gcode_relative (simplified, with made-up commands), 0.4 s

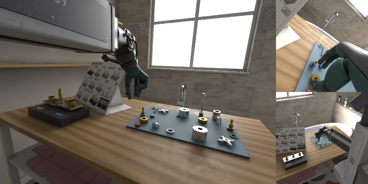R 637 160 133, -1 2 -100, 100 -2 -1, 36, tips 15 19 122, 23 72 123, 7 69 123, -9 31 78, -18 32 70. Base. Camera 172 -153 273, 83 52 -22, 54 -84 3

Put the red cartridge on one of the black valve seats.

G91 G1 X28.1 Y-85.5 Z-6.2 A-0.1 B-0.1 C-0.9 S24.6
M100 (thumb) 0.1 5.5 -0.4
M100 (index) 0.0 -3.9 0.1
M100 (middle) -0.7 -1.8 -0.5
